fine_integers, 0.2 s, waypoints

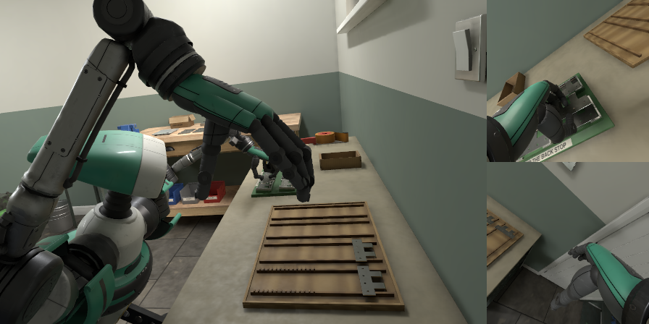R 554 -350 1174, -1 0 -100, 100 0 -1, 96, tips 15 -12 123, 21 106 124, 4 106 125, -13 107 122, -28 104 102. L 443 544 894, 4 -11 -99, -100 2 -4, 9, tips 18 -30 107, 18 -63 108, 7 -45 65, -10 -42 57, -21 -41 52. Base. Camera 628 -729 1304, -20 95 -25, 98 17 -13
55356,-35008,117390,-22151,-22164,79,9600,1496,-1203,12307,2111,10564,12424,395,10632,12533,-1254,10667,12163,-2814,10436,10223,44345,54367,89434,21545,-22138,1643,900,1766,-2966,10683,1774,-6253,10798,663,-4478,6475,-985,-4173,5741,-2143,-4113,5212,0,0,0

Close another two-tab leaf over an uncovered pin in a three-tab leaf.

55402,-35019,117409,-22152,-22163,79,9600,1492,-1200,12307,2112,10562,12425,393,10631,12533,-1256,10666,12164,-2815,10434,10224,44269,54741,89243,21560,-22141,1602,459,1748,-3097,10487,1818,-5855,10645,664,-4487,6476,-1000,-4152,5758,-2103,-4052,5262,1,3,-3
